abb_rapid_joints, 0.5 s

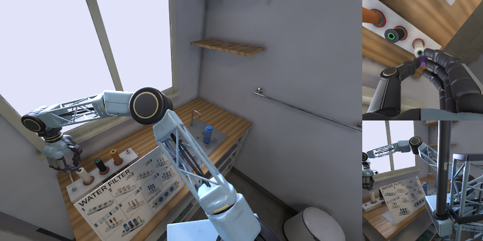R joints -31 55 54 69 -37 75 -79, 466 703 1020, -10 2 -99, -93 35 10, 11, tips 0 -17 176, 30 10 177, 0 17 178, -30 11 177. Torso joints 476. Base. Camera 25 195 1637, 76 -8 -64, -10 -99 0
MoveAbsJ [-31.1,55.2,54.0,69.3,-37.1,75.0,-78.6], vmax, fine, tool0;
g_MoveTo 10.8;
Set_thumb [0.0,-17.4,175.6];
Set_index [30.3,10.4,177.1];
Set_middle [0.0,16.7,178.3];
Set_ring [-30.3,10.6,177.1];
Set_torso [475.5];
Set_base [0.0,0.0,0.0];

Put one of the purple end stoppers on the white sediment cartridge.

MoveAbsJ [-29.5,53.9,53.7,73.2,-37.6,72.5,-77.8], vmax, fine, tool0;
g_MoveTo 0.0;
Set_thumb [0.0,-13.4,174.6];
Set_index [30.3,8.4,177.1];
Set_middle [0.0,12.7,177.3];
Set_ring [-30.3,9.6,177.1];
Set_base [0.3,0.0,0.0];
